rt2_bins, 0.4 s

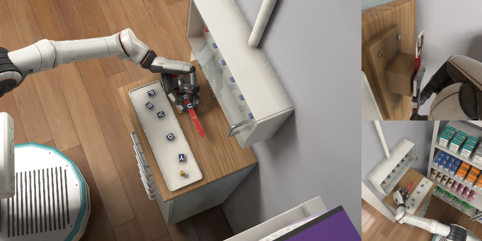R 814 92 59, 22 -84 -50, 97 24 3, 10, tips 20 44 176, 22 87 178, 9 64 89, -15 61 80, -32 59 73. Base. Camera 652 -423 1361, 9 33 -94, 99 -16 4

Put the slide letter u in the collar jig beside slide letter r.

0 125 140 128 128 128 128 255 128 124 129 127 132 129 128 128 127 128 128 128 128 128 128 128 128 128
